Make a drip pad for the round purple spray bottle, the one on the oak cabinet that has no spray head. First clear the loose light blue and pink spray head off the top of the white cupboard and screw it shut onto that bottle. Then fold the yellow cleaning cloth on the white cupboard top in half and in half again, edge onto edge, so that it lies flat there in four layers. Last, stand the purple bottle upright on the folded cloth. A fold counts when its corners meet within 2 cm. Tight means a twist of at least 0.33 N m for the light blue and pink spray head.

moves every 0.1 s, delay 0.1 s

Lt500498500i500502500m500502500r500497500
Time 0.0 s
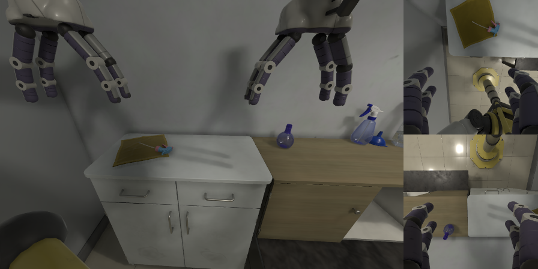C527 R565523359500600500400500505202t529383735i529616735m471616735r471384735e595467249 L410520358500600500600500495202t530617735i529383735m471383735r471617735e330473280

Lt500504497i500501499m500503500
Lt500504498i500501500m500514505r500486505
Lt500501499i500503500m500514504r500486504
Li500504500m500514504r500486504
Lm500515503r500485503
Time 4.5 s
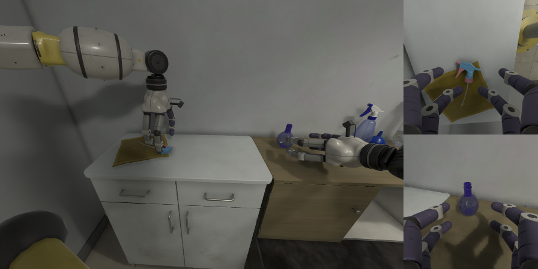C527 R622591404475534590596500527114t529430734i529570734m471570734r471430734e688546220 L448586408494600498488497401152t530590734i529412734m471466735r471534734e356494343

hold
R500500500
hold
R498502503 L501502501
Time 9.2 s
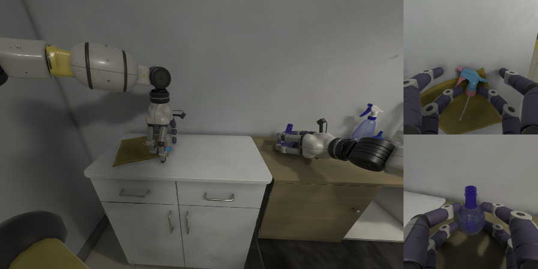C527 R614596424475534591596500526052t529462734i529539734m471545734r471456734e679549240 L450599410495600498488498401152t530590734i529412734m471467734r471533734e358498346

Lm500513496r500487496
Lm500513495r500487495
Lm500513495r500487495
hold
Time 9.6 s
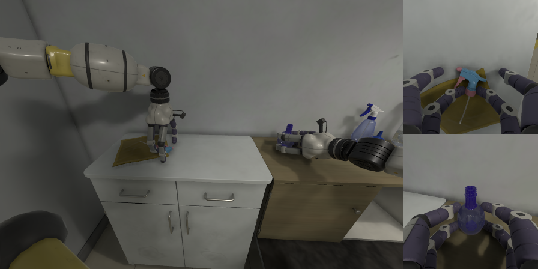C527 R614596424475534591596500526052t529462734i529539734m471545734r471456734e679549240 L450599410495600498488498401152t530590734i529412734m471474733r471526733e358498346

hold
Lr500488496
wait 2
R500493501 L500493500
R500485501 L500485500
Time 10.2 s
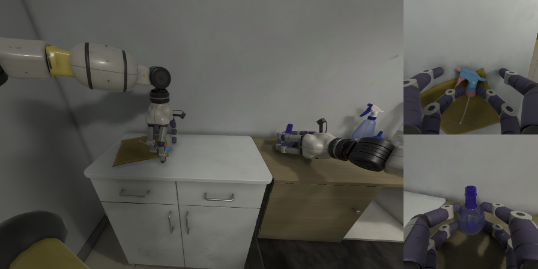C527 R614596424475534591596500526052t529462734i529539734m471545734r471456734e679549240 L450599410495600498488497401152t530590734i529412734m471474733r471526733e358498346

R499475500 L500474499
R499470499 L500468499500500499500
R500468499e492463497 L502462498500500498500
R500466500 L503457496499500497500
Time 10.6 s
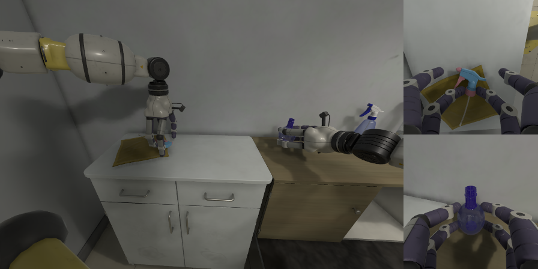C527 R614587425475534591596500526052t529462734i529539734m471545734r471456734e677542239 L450589410496600498488498401152t530590734i529412734m471474733r471526733e357495344

R500464500 L504452493498500494500
R499465500e487460497 L506448491496500492500
R498465500e486461496 L506448490496500491500
R497463499e487466496 L508446490496500489500
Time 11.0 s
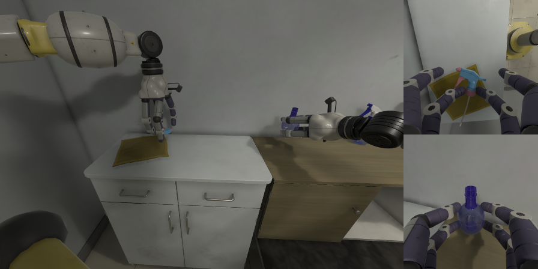C527 R614572425475534591596500527052t529462734i529539734m471545734r471456734e673526238 L452569407505600496487496401152t530590734i529412734m471474733r471526733e354492340

R489465495e489472495 L508447488496500489500
R478466493 L508446489496500489500
R463476489499501499500 L508446489495500489500
R452486485 L508445488495500488500
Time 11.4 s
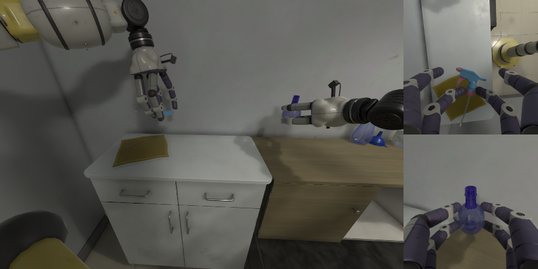C527 R609557423475534591596500527052t529462734i529539734m471545734r471456734e669514236 L456545402521597491487493401152t530590734i529412734m471474733r471526733e351490336

R446495483500502500500 L508447488495500487500
R443499482 L509447488495500485500
R441500482501501500500e496510514 L508452489494501483500
R441500482e491504516 L506459490494501482500
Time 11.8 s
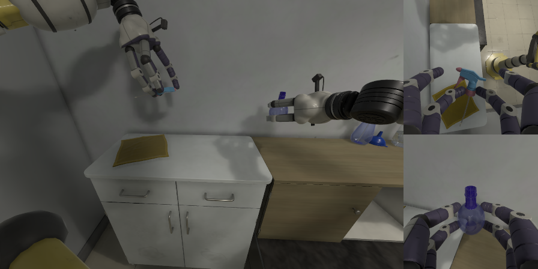C527 R587553416478535591597500523051t529462734i529539734m471545734r471456734e667514239 L461520397540590484485489402152t530590734i529412734m471474733r471526733e349489334

R440501482500500501500e487501518 L505467492494500482500
R441501481500500501500e484498519 L505475493494500482500
R442501481500500500500e481495520 L505483493493500481500
R442501482500500500500e477493522 L503489495493500481500
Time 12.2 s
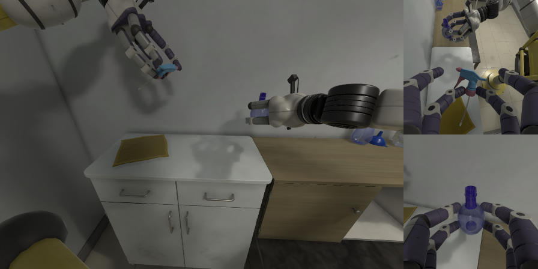C527 R561553407480534592598500521051t529462734i529539734m471545734r471456734e661514247 L464504392560577477481486403152t530590734i529412734m471474733r471526733e344495334

R442501482500500500500e474492523 L502492496493501481500
R441501481e469490524 L503493495493501480500
R442500482500501500500e466489524 L503495496494500480500
R442501482e463488524 L502495495494500481500
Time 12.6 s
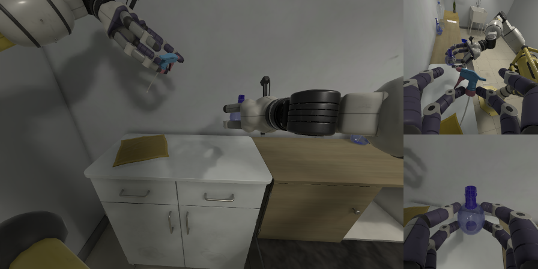C527 R536553399481534592598500520051t529462734i529539734m471545734r471456734e650511257 L467499389578556470476483404152t530590734i529412734m471474733r471526733e333507335

R442500481e461489523 L502495495493500481500
R442499481500501500500e458488522 L504495496493500481500
R441501481e454488521 L503496496493500480500
R442500482e453488519 L503495495494500480500
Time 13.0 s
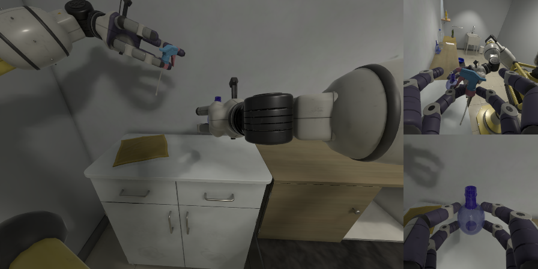C527 R511553391483534592598500518051t529462734i529539734m471545734r471456734e632506267 L469495387589531467471481406152t530590734i529412734m471474733r471526733e324521335

R446500482500500499500e455490517 L503496495494500482500
R450500483500500500500e455491515 L504496495494500483500
R457500486 L503497497494500485500
R465500489 L503498497495500487500
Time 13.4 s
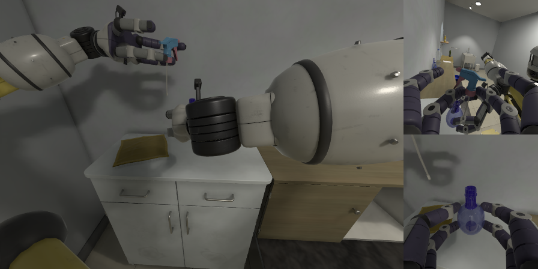C527 R487553384485534593599500516051t529462734i529539734m471545734r471456734e612501275 L470491384593504465466482408152t530590734i529412734m471474733r471526733e318534334

R476500492500500500500 L502499498497500490500
R483500494 L502500498498500493500
R491500497
hold
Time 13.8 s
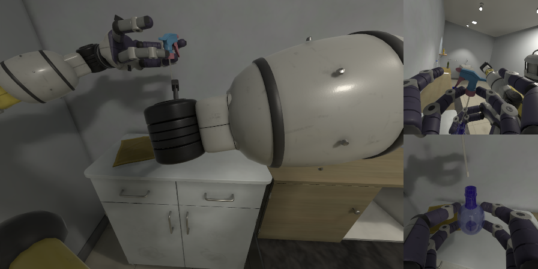C527 R475553380485535593599500516051t529462734i529539734m471545734r471456734e600499278 L471489383593489465463483409152t530590734i529412734m471474733r471526733e316540334

L501500500
hold
hold
L502503497500500501500
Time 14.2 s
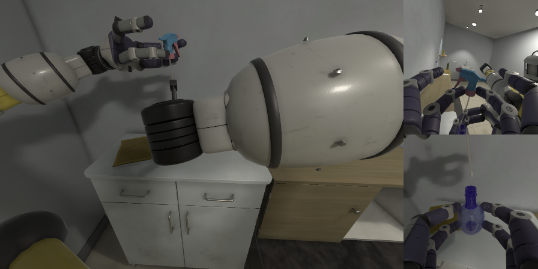C527 R474553379485534593599500516051t529462734i529539734m471545734r471456734e600499278 L471490383593488465463483409152t530590734i529412734m471474733r471526733e316541334

L504506495500500503500
R500500500 L505508494500500504500
L505510494501500503500
L503513496501500502500
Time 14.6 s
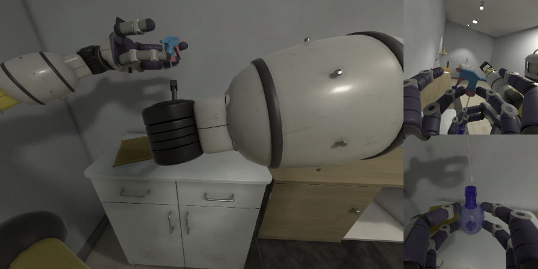C527 R474553379485534593599500516051t529462734i529539734m471545734r471456734e601500278 L473492381593491465464481409152t530590734i529412734m471474733r471526733e316540334

L501517499
L500521502
L500525503
L500528504
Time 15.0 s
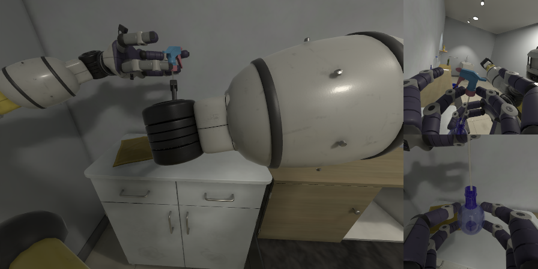C527 R474553380484534593599500516051t529462734i529539734m471545734r471456734e601500278 L474499381593493465464482408152t530590734i529412734m471474733r471526733e314543333

L500532504e498513501
L501532504
L501530504
L500523502
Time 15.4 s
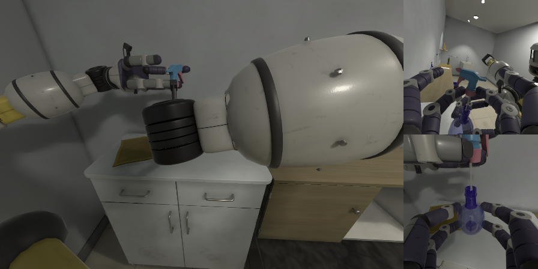C527 R474553379485535593599500516051t529462734i529539734m471545734r471456734e601499278 L474512382593492465464482409152t530590734i529412734m471474733r471526733e313548333

L500516500
L500509500
hold
hold
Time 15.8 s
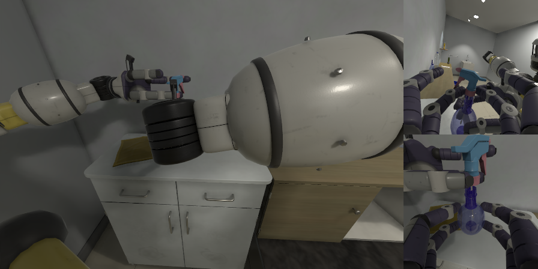C527 R474553379485535593599500516051t529462734i529539734m471545734r471456734e601499278 L474520383593492465464482409152t530590734i529412734m471474733r471526733e312550332

L500500500500500501500
L500500500
hold
L499502500499500500500
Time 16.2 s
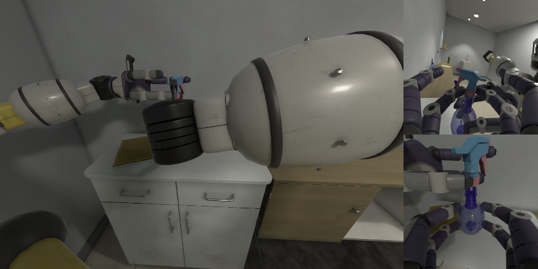C527 R474553379485534593599500516051t529462734i529539734m471545734r471456734e601499278 L474520383593493465464481409152t530590734i529412734m471474733r471526733e312550332

L498504500
L499505500499500500500
L500504500
L500504500
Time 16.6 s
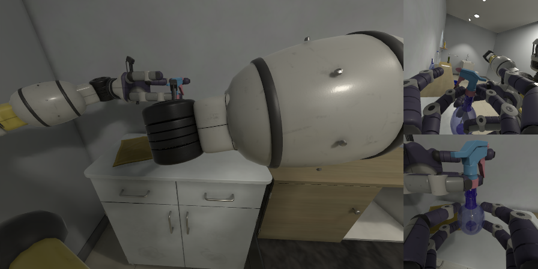C527 R474553379485534593599500516051t529462734i529539734m471545734r471456734e601500278 L473521383593493465464480409152t530590734i529412734m471474733r471526733e312551332

L499504500
L500505500
L500505500
L500504500
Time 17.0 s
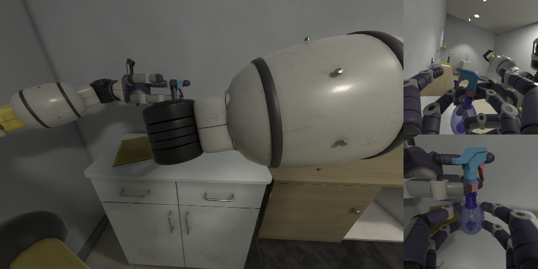C527 R474553379485534593599500516051t529462734i529539734m471545734r471456734e601499278 L473523383593493465464480409152t530590734i529412734m471474733r471526733e312551332

L500504500
L500505500
L500505500
L500499500
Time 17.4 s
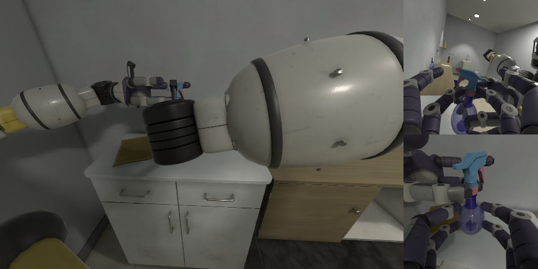C527 R474553379485535593599500516051t529462734i529539734m471545734r471456734e600500278 L473525383593493465464480409152t530590734i529412734m471474733r471526733e311552332

hold
hold
hold
hold
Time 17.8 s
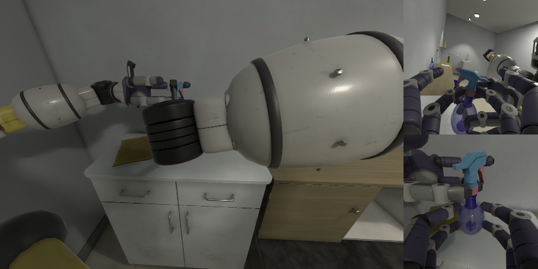C527 R474553379485534593599500516051t530462734i529539734m471545734r471456734e601500278 L474525383593493465464480409152t530590734i529412734m471474733r471526733e311552332

hold
Lm500493499r500507499
Lm500494499r500506499
Lm500494498r500506498
Lm500494501r500506501
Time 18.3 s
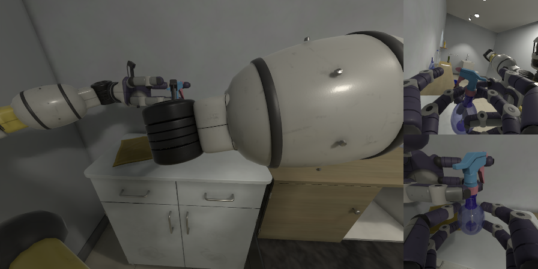C527 R474553380485534593599500516051t530462734i529539734m471545734r471456734e601500278 L474525383593493465464480409152t530590734i529412734m471469732r471531731e312552332

Lm500497502r500503502
Lm500501502r500500502
Lm500504502r500499502
Lm500505501
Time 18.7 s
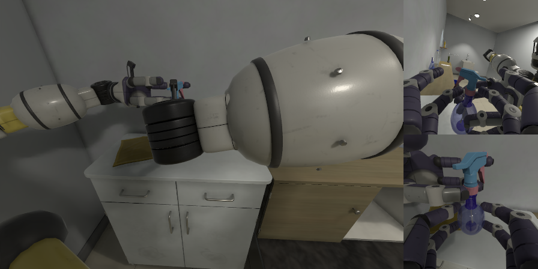C527 R474553380485534593599500516051t530462734i529539734m471545734r471456734e601500278 L473525383593493465464480409152t530590734i529412734m471467733r471534733e311552332

Lm500503502
Lm500498501
Lm500496500
hold
L499500501t500485500i500507500m500497500
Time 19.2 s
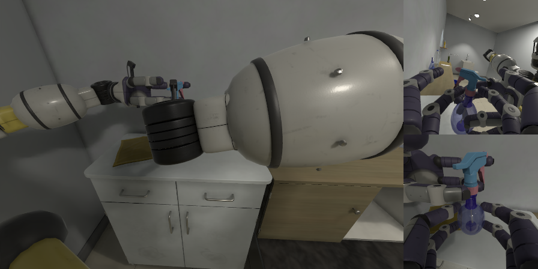C527 R474553380485534593599500516051t530462734i529539734m471545734r471456734e601500278 L473525383593493465464480409152t530590734i529412734m471469734r471534734e311552332

L493499503t500479500i500513500
L487499505t500481500i500513500
L480499508t500487500i500513500
L475498509t500488500i500513500
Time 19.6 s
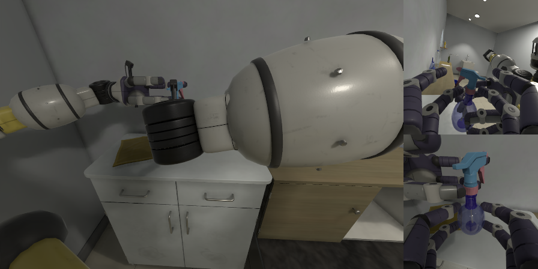C527 R474553379484534593599500517051t530462734i529539734m471545734r471456734e601500278 L471525384593493465464480409121t530570734i529423734m471467734r471534734e311552331

L473495510502501505500t500488500i500513500
L475492509504501510500t500488500i500512500
L486491504505500513500t500488500i500512500
L496491501505500514500t500488500i500512500
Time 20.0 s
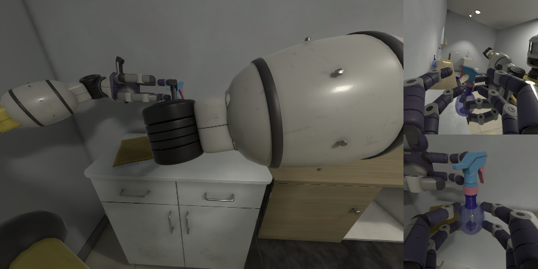C527 R474553379484534593599500517051t530462734i529539734m471545734r471456734e601500278 L459523388594500465465480408090t529554735i529439734m471467734r471534734e309553329

R500502500 L502492499502500515500t500488500i500512500
R501504500500499500500 L502492499498499516500t500488500i500511500
R500506500500498500500 L502493498492497518500t500495500i500511500
R501508500500497500500 L502493498486495520500t500495500i500511500
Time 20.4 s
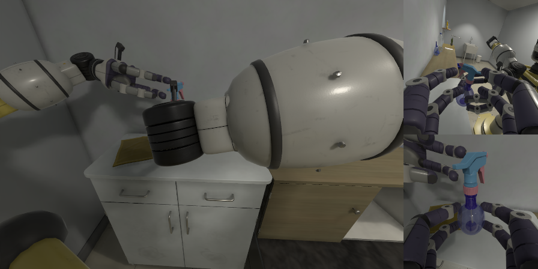C527 R474554379484534593599500517051t530462734i529539734m471545734r471456734e601500278 L458521388592521466471475408060t530539735i529453734m471467734r471534734e312544331

R501511500500495500500 L502493499479491523500t500498500i500501500m500502500r500498500e512471504
R502513500500494500500 L502493499474487525500t500492498i500506498m500510497r500490497e513469503
R501516499500494500500 L502494498471483525500t500499500i500504500m500499500r500501500
R501517500500494500500 L503494498469481525500i500503501
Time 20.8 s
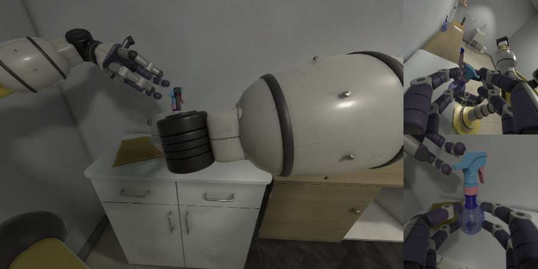C527 R474559379478535591597500523051t530462734i529539734m471545734r471456734e606504279 L458519388586540468497442419046t530533734i529461734m471470734r471531734e317532332

R502518500500493500500 L503496498470479525500i500502501
R502520500500492500500 L504497498470476525500r500502501
R502521500500492501500e520517501 L504498497470473525500
R502522501499492501500 L504501497470471525500
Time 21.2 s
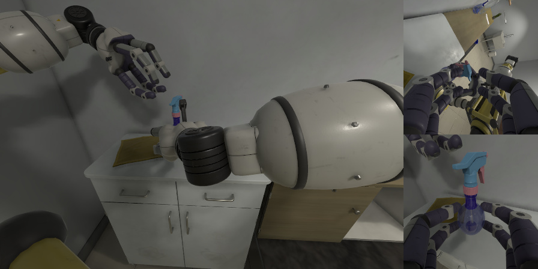C527 R474567379469534589594499533051t530462734i529539734m471545734r471456734e613510280 L459518387577557471544420460043t530533734i529465734m471466734r471534734e323516330

R502523500499491500500 L506504498471469525500
R502523500500491500500 L508505497473467525500
R502524500500491500500 L509507496475465526500
R502524501500491500500e519521500 L510510496476462525500
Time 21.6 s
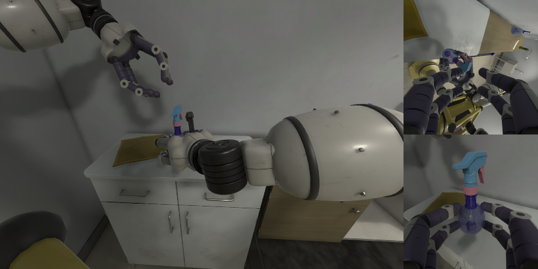C527 R475576379458534584590500544051t530462734i529539734m471545734r471456734e621519281 L461520386565571475576439524042t530533734i529465734m471466734r471534735e331497324

R503521501500492501500e517518499 L510513497478461524500
R502519500500492501500 L509514496480460523500
R502518500499493500500 L511515496482459522500
R502515501499495500500 L511513495486463519500
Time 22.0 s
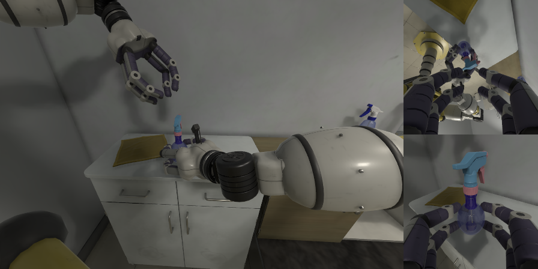C527 R475586379448534578583500555051t530462734i529539734m471545734r471456734e629528281 L464526385549585481557485581042t530533734i529466734m471466734r471534735e347476313

R500512501500496500500 L508513497489465517500e539468479
R501510500500496500500 L508512497491466515500e523484492
R501508500500497500500e507511500 L509513496491465515500e512496504
R501506500500498500500e507514500 L509513497492464514500e508501511
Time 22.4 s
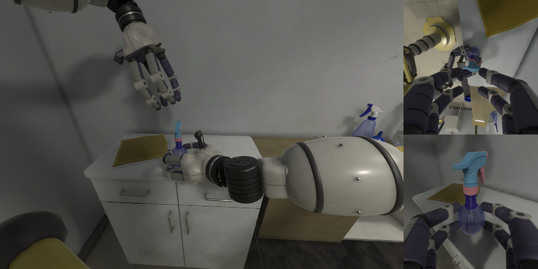C527 R475592379443534574579500561051t530462734i529539734m471545734r471456734e632533281 L467532384535593487505512599042t530533734i529466734m471466734r471534735e362462306

R500505500499498500500e505513501 L509513498494464513500e507503512
R500503501e504511501 L509512497495465512500e507504514
R500502500500499500500e503508501 L508511496495463511500e507505515
L507510497495463509500e506505514
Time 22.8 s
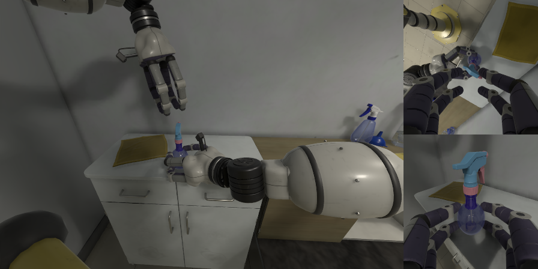C527 R475594379441535572577501563051t530462734i529539734m471545734r471456734e634539281 L471538383520598493449517584042t530533734i529466734m471466734r471534735e366463310

L506510498496462509500e506506515
L506510497498462509500e507507516
L507511497499463508500e507507517
L506508498499470506500e506506514
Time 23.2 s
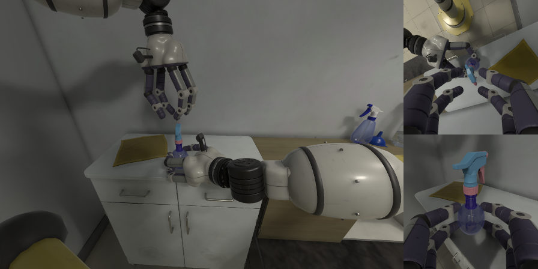C527 R475594379440535572577500564051t530462734i529539734m471545734r471456734e635539281 L473542382508600497409509540042t530533734i529466734m471466734r471534735e370464316

L505506499500476504500e505506513
L504505499501485503500e503506510
L502505499501491503500e503505509
L502503499
